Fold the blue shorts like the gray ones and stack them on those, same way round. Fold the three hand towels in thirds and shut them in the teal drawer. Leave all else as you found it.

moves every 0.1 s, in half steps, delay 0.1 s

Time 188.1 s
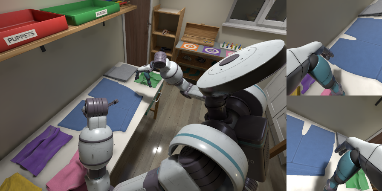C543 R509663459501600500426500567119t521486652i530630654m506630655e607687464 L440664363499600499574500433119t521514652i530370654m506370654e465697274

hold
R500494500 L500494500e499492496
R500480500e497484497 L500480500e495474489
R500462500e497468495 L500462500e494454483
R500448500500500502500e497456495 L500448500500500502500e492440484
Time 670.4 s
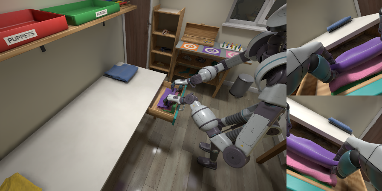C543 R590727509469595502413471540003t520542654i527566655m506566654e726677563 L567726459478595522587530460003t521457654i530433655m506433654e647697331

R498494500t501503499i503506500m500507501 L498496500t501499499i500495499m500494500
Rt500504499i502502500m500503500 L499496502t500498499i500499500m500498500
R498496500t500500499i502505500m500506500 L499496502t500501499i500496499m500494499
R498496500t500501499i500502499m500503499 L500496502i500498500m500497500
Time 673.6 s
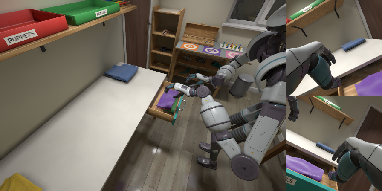C543 R621697502435574518432433531040t521528653i530588654m506588654e757668565 L565678442459586530579550464056t521480653i530404655m506403655e641683312

hold
R502500500
hold
R502500500 L500500500
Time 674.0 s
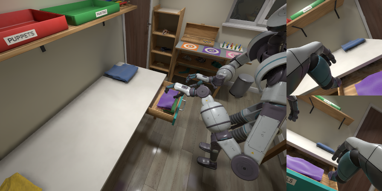C543 R621697502435574518432433531040t521527653i530588654m506588654e757668565 L565678442459586530579550464056t521480653i530404655m506403655e641683312

hold
hold
hold
R515520494504500509500t500501500i500499500m500499500e515504492
R531542486509502518500t500505500i500498500m500498500e530512480
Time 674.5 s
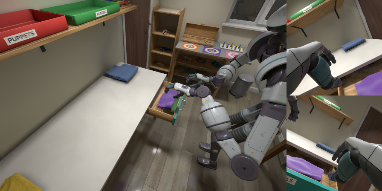C543 R621697502435574518432433531040t521527653i530588654m506588654e758668565 L565678442459586530579550464056t521480653i530404655m506403655e641683312

R539556482510502524500t500500501i500500501m500499500
R535554483510500524500t500500501i500501500
R526558487510500524500t501508498i500495499m500496499
R516560490510500524500t500502500i500498500m500499500
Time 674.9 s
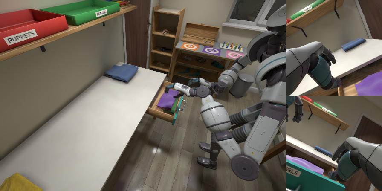C543 R629707499424560523445420525038t521529654i530588655m506587654e765672558 L565678442459586530579550464056t521480653i530404655m506403655e641683312

R508564492510500522500t500504499i500498500m500499500
R502568493509500520500t500510498i500495499m500497499e486534470
R501572496509500520500t500500501i500498500m500498500e480536470
R499572496509500520500t500504500i500496500e477540467
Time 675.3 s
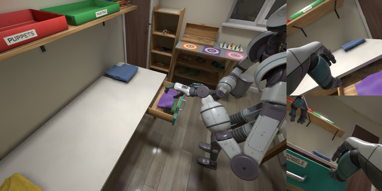C543 R630720497415545527459411519024t522538652i530582654m506583654e763679552 L565678442459586530579550464056t521480653i530404655m506403655e641683312

R499568494509500518500t500495501i500502501m500501501
R497558495509502518500t500501500i500500501m500500501
R493546498507502513500t500498500m500499500
R488538501504500507500i500499500
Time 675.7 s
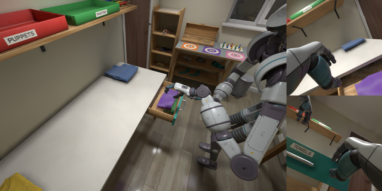C543 R630731497410532529471405514027t522536653i530582655m506583655e759685546 L565678442459586530579550464056t521480653i530404655m506403655e641683312

R483528506503500505500m500498500
R479522507503500505500
R479512507
R482506509
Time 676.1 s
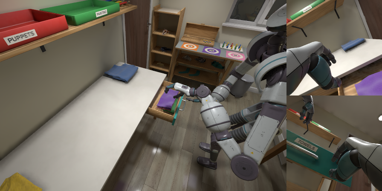C543 R626738497408526530476403510026t521535653i530581655m506582655e755690542 L565678442459586530579550464056t521480653i530404655m506403655e641683312

R482502509
R480502509
R476500510
R470500514
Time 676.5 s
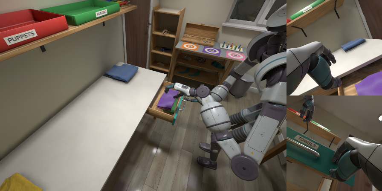C543 R622738499408525530477403510025t521535653i530581655m506580654e752691542 L565678442459586530579550464056t521480653i530404655m506403655e641683312

R465500517
R459500519m500502500
R455500520
R452500523m500502501
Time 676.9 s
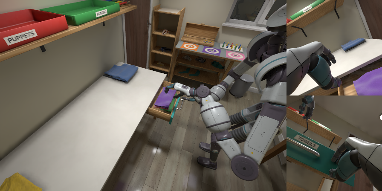C543 R616738502408525530477403510025t521535653i530581654m506580654e749691542 L565678442459586530579550464056t521480653i530404655m506403655e641683312

R450500523m500502501
R446500524
R444500525
R444498525
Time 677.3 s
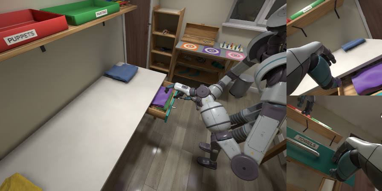C543 R605739507408525531477403510025t521535653i530581654m506581654e741693542 L565678442459586530579550464056t521480653i530404655m506403655e641683312

R445500526e460500506
R445500526m500503502
R443500527
R444500525
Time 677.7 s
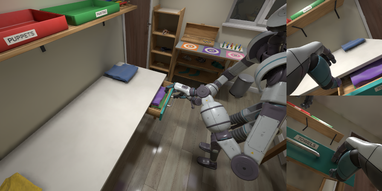C543 R593739512408525531477403510025t521535653i530581654m506580654e733693543 L565678442459586530579550464056t521480653i530404655m506403655e641683312

R446498524
R448498524
R452500523m500504502
R454500520
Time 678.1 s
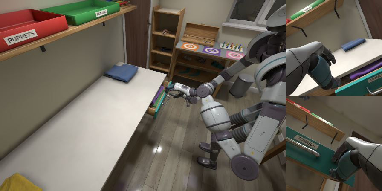C543 R584738517408526531477403510025t521535653i530581655m506580654e727694542 L565678442459586530579550464056t521480653i530404655m506403655e641683312

R457500519
R461500518m500504501
R467500515m500505501
R468500512
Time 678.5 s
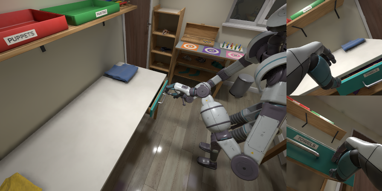C543 R574739521408526531476403510025t521535653i530581655m506581655e720694541 L565678442459586530579550464056t521480653i530404655m506403655e641683312

R472498511
R476500510
R485500508m499504501
hold
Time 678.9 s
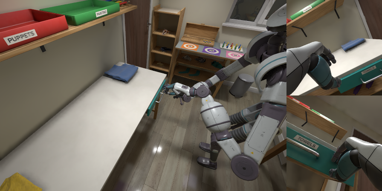C543 R569739523408526531476403510026t521535653i530581655m506582654e716694541 L565678442459586530579550464056t521480653i530404655m506403655e641683312

hold
hold
R496500501
R494500501m500502501
R493500504
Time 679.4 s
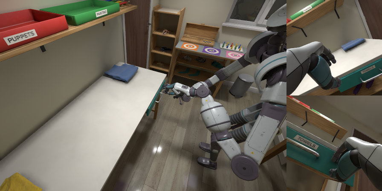C543 R569739523408526531476403510026t521535653i530581655m505583654e716694541 L565678442459586530579550464056t521480653i530404655m506403655e641683312

R493500504
R491500504m500501502
R491500504
R493502504
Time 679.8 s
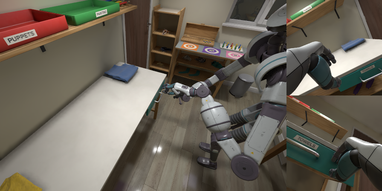C543 R567738524408526531476403510026t521535653i530581655m505582655e715694541 L565678442459586530579550464056t521480653i530404655m506403655e641683312

R492502502m501502501
R492502502
R490500502m501501500
R490500502m500501500
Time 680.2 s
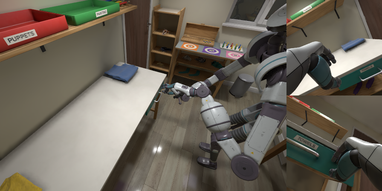C543 R566738525408526531476403510026t521535653i530581655m506582655e714694541 L565678442459586530579550464056t521480653i530404655m506403655e641683312

R490500502
R492502502
R493500504m500501500
R491502504
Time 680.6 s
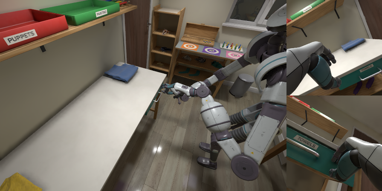C543 R565738525408526531476403510026t521535653i530581655m506581654e713694541 L565678442459586530579550464056t521480653i530404655m506403655e641683312

R489502505
R500502500500500500500
hold
R498502500m499502501
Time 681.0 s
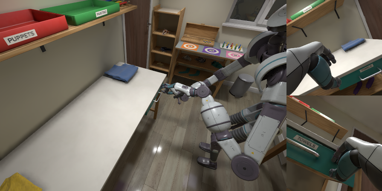C543 R565738525408525531477403510026t521535653i530581655m506582654e713694540 L565678442459586530579550464056t521480653i530404655m506403655e641683312

hold
hold
hold
R508502498498498499500t500498500i500502500m500504501 Lt500501500i500499500
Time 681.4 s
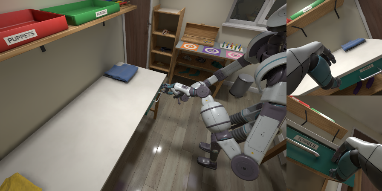C543 R565738525408525531477403510026t521535653i530581655m505581654e713694540 L565678442459586530579550464056t521480653i530404655m506403655e641683312

R516500496t500497500i500503500m500505501 Li500498500m500499500
R523500492t500494500i500505500m500506500 Lt500504500i500496500m500496500
R526498487t500498501i500502500m500501500 L502500500t500501500i500499500m500499500
R531498486499500496500t500496501i500504500m500502500 Lt500504500i500496500m500496500
